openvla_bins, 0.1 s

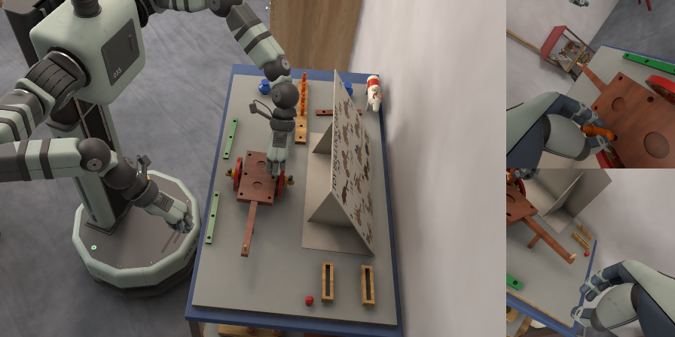R -173 133 1152, 6 65 76, 94 21 -25, 18, tips 13 24 105, 19 55 106, 5 54 106, -9 33 55. L 55 -1 1331, 0 62 78, 15 -78 61, 8, tips 13 -28 105, 20 -48 105, 5 -48 105, -8 -35 51. Base. Camera 1171, 2 -62 -78

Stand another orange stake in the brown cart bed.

128 128 128 128 128 128 57 128 128 128 128 128 128 128 128 128 128 128 128 128 129 129 128 128 128 0 128 128 128 128 128 128 128 128 128 128 128 128 128 128 128
